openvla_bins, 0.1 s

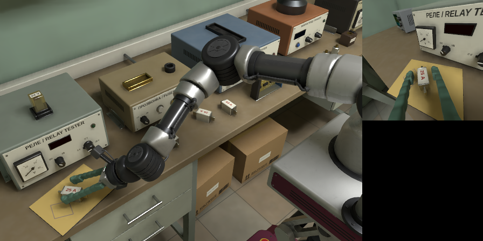R -304 191 899, -83 34 43, 11 -66 74, 50. Camera 776, -1 -75 -66

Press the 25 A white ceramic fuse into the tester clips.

137 116 124 128 129 129 132
